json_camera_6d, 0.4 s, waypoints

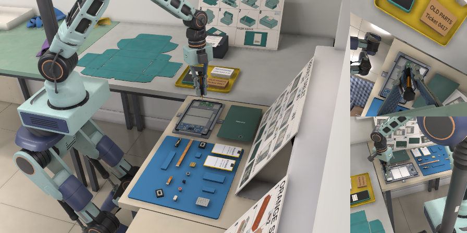R 100 -101 1528, 11 86 49, 93 -27 26, 11. Base. Camera 1642, -8 -82 -57
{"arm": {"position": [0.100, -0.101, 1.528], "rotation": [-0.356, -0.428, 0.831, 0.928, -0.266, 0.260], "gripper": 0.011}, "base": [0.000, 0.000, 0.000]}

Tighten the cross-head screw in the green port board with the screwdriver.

{"arm": {"position": [0.098, -0.100, 1.527], "rotation": [-0.857, -0.154, 0.492, 0.493, -0.526, 0.694], "gripper": 0.006}, "base": [0.000, 0.000, 0.000]}
